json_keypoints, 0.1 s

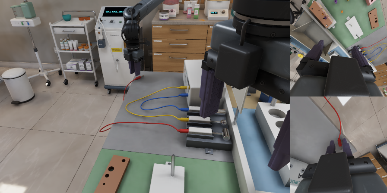R 149 -356 53, 0 0 -100, 32 -95 0, 27. L 388 402 359, 0 0 -100, 0 -100 0, 94. Base. Camera 584 513 540, -41 -73 -55, -86 51 -4
{"right": {"points": [149.4, -356.1, 173.2, 141.7, -334.3, 53.2, 156.5, -378.6, 53.2]}, "left": {"points": [388.4, 401.7, 479.2, 388.3, 344.8, 359.2, 388.3, 458.8, 359.3]}, "base": [0.0, 0.0, 0.000]}

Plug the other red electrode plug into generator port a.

{"right": {"points": [142.3, -359.8, 152.2, 135.2, -337.8, 32.2, 148.7, -382.5, 32.2]}, "base": [-0.1, 0.1, 0.000]}
